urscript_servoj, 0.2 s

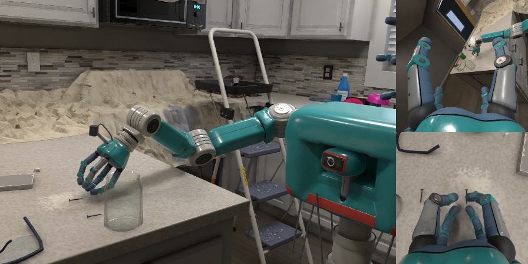R joints 68 34 -17 65 31 -76 155, 747 -308 37, 72 -1 -69, -50 -70 -51, 24, tips 0 -18 123, 18 0 123, 0 19 123, -19 0 124. L joints 52 98 11 132 -65 37 -65, 336 185 367, 58 -81 -7, -81 -59 2, 126, tips 0 73 123, 73 0 123, 0 -73 123, -73 0 123. Torso joints 330. Camera 1111 541 372, -62 -75 -21, -77 63 4
servoj([1.1876, 0.5850, -0.3025, 1.1314, 0.5379, -1.3201, 2.7015]) # right
rq_move(207) # right
set_thumb([0.000, -0.018, 0.123]) # right
set_index([0.018, 0.000, 0.123]) # right
set_middle([0.000, 0.019, 0.123]) # right
set_ring([-0.019, 0.000, 0.124]) # right
servoj([0.9047, 1.7109, 0.1948, 2.2959, -1.1430, 0.6399, -1.1360]) # left
rq_move(0) # left
set_thumb([0.000, 0.073, 0.123]) # left
set_index([0.073, 0.000, 0.123]) # left
set_middle([0.000, -0.073, 0.123]) # left
set_ring([-0.073, 0.000, 0.123]) # left
set_torso([0.330])

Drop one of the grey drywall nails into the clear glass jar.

servoj([1.3046, 0.5369, -0.3082, 0.8518, 0.5279, -1.2061, 2.6280]) # right
rq_move(209) # right
set_index([0.017, 0.000, 0.123]) # right
set_middle([0.000, 0.018, 0.124]) # right
servoj([0.9058, 1.7113, 0.1936, 2.2954, -1.1422, 0.6397, -1.1368]) # left
